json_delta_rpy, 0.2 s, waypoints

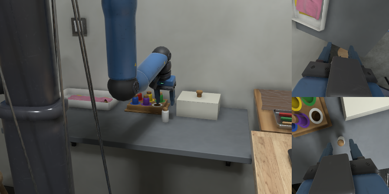R 425 -331 899, 25 -7 -97, -25 -97 0, 56. L 452 272 953, 20 -3 -98, -98 -1 -20, 56. Base. Camera -855 -387 1360, 94 11 -33, 11 -99 -1

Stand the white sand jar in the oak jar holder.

{"right": {"position": {"x": 0.1, "y": 0.0, "z": -7.3}}, "left": {"position": {"x": -0.2, "y": 0.0, "z": 0.1}}, "base": {"forward": 0.0, "left": 0.1, "turn_left": 0.0}}
